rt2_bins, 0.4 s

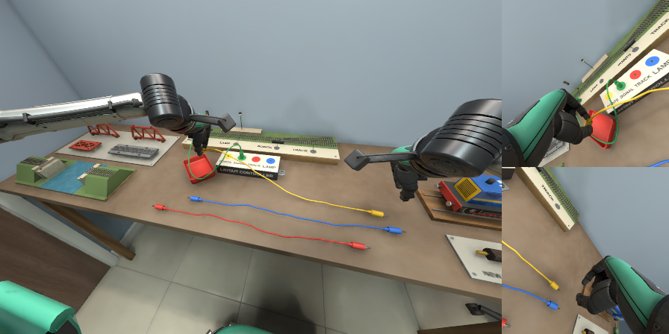R 486 -218 115, -2 -36 -93, 100 -4 -1, 9, tips 15 30 124, 15 63 125, 6 43 74, -10 40 66, -22 39 59. L 522 269 133, 6 23 -97, -99 -8 -8, 2, tips 12 -34 125, 16 -57 126, 7 -45 65, -10 -43 57, -22 -41 52. Base. Head 15 31. Camera 183 23 417, 70 22 -68, 25 -97 -6

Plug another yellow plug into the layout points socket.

0 131 138 91 85 116 116 230 128 127 128 128 130 129 127 128 129 128 128 128 128 128 128 128 128 128 128 128 128 255 128 128 128 128 128 128 128 128 128 128 128 128 128 128 128 128 128 128 128 128
